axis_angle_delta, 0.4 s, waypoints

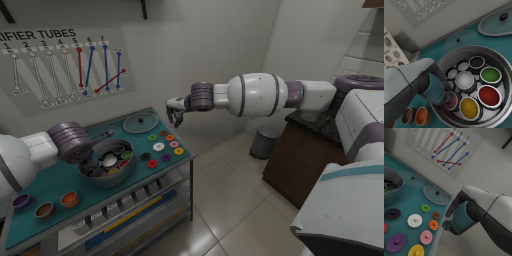R 693 -359 1000, 24 0 -97, 97 -2 24, 3, tips 21 41 153, 24 75 155, 8 54 93. L 728 10 907, -11 -3 -99, -96 -24 12, 0, tips 21 -44 154, 25 -65 155, 9 -56 79. Base. Camera 196 -55 1421, 60 -50 -62, -64 -77 0

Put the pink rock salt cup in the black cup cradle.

right position: 0.0 0.0 0.0; gripper: 0.3; thumb: 0.0 0.0 0.0; index: 0.0 0.1 0.0; middle: 0.0 0.0 -0.1
left position: 0.0 0.0 0.0; gripper: 1.0; thumb: 0.0 0.6 0.0; index: -0.2 -1.5 0.1; middle: 0.0 0.0 0.8
base: 0.0 0.0 0.0
